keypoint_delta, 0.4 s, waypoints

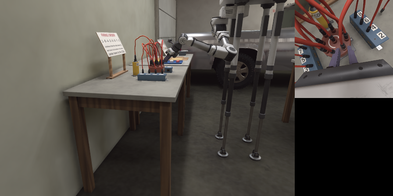R 136 181 1513, -55 73 40, 59 0 81, 24. Base. Camera 1102, -1 31 95, 100 3 0

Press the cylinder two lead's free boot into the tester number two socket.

R540466545500516437499516483 B501500500
